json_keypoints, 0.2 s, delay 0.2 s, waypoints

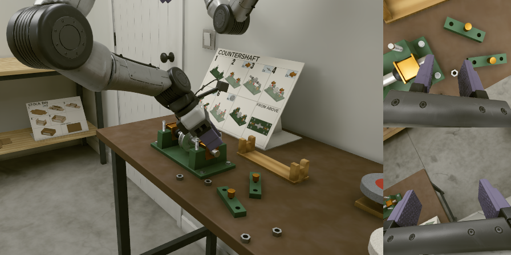R 593 -162 454, 25 72 -64, 94 -34 -1, 94. L -31 76 111, -35 -51 -78, -82 57 0, 42. Base. Camera -651 594 437, 76 -55 -34, -58 -81 2
{"right": {"points": [562.5, -248.6, 531.5, 539.1, -142.6, 454.9, 646.4, -181.1, 453.7]}, "left": {"points": [10.9, 137.2, 205.7, -56.9, 93.7, 111.5, -6.0, 58.4, 111.5]}, "base": [0.0, 0.0, 0.000]}

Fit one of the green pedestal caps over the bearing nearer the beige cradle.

{"right": {"points": [562.5, -248.7, 531.8, 539.1, -142.7, 455.2, 646.4, -181.2, 454.0]}, "left": {"points": [-8.6, 124.0, 188.3, -88.8, 117.8, 94.1, -60.7, 62.7, 94.1]}, "base": [-0.2, -0.1, 0.000]}
